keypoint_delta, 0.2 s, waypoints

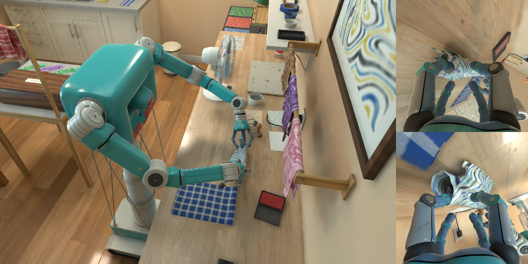R 192 1041 836, 34 72 60, -2 -64 77, 44, tips 0 -28 123, 29 0 123, 0 29 123, -29 0 123. L 224 1036 995, 8 73 -68, 94 -29 -19, 44, tips 0 28 123, 29 0 123, 0 -29 123, -28 0 123. Base. Camera 2011, 0 69 73, 100 1 0

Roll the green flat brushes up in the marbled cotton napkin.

R497495505506487514505505490t500508498i500500500m500500500r500500500 L496495496501494496502497496t500500500i487500496m500500500r500500500 B500500500
